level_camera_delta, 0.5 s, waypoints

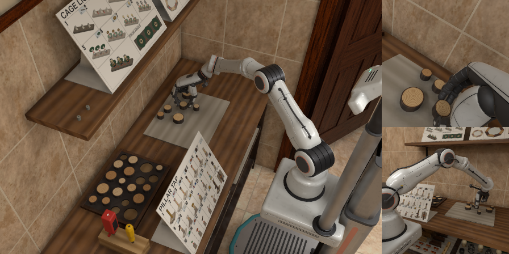R -28 1461 1498, -9 98 -15, -95 -4 31, 35, tips 21 37 176, 34 93 178, 9 94 178, -14 57 90, -30 56 80. Base. Camera 1523, 1 74 67, 100 -1 0

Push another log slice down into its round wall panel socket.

R473468408500479500485t501513497i499493499m500494498r499501493l500502494 B500500500
